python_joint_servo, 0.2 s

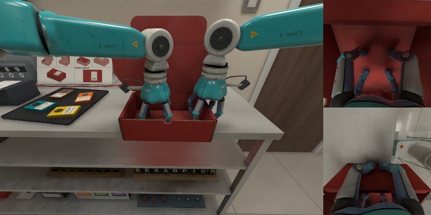R joints 70 36 -74 87 -103 81 110, 480 -131 830, 0 1 -100, -70 72 0, 40, tips 0 -15 124, 15 0 124, 0 38 124, -37 0 124. L joints 73 14 -72 65 -108 83 108, 491 17 815, 0 0 -100, 71 70 0, 60, tips 0 37 123, 36 0 123, 0 -36 123, -36 0 123. Torso joints 441. Base. Head 0 32. Camera 165 0 1057, 85 0 -52, 0 -100 0
right.servo_j([1.224, 0.625, -1.299, 1.514, -1.800, 1.411, 1.923])
right.gripper.move(0.040)
right.move_thumb(0.000, -0.015, 0.124)
right.move_index(0.015, 0.000, 0.124)
right.move_middle(0.000, 0.038, 0.124)
right.move_ring(-0.037, 0.000, 0.124)
left.servo_j([1.268, 0.243, -1.252, 1.136, -1.882, 1.453, 1.891])
left.gripper.move(0.060)
left.move_thumb(0.000, 0.037, 0.123)
left.move_index(0.036, 0.000, 0.123)
left.move_middle(0.000, -0.036, 0.123)
left.move_ring(-0.036, 0.000, 0.123)
torso.move(0.441)
base.move(0.000, 0.000, 0.000)
head.move(-0.002, 0.551)

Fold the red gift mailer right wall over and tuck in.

right.servo_j([1.225, 0.629, -1.299, 1.513, -1.798, 1.417, 1.919])
right.gripper.move(0.023)
right.move_thumb(0.000, -0.004, 0.118)
right.move_index(0.002, 0.000, 0.115)
right.move_middle(0.000, 0.021, 0.118)
right.move_ring(-0.020, 0.000, 0.118)
left.servo_j([1.255, 0.233, -1.267, 1.123, -1.895, 1.438, 1.890])
left.gripper.move(0.067)
left.move_index(0.035, 0.000, 0.124)
left.move_middle(0.000, -0.043, 0.125)
left.move_ring(-0.038, 0.000, 0.124)
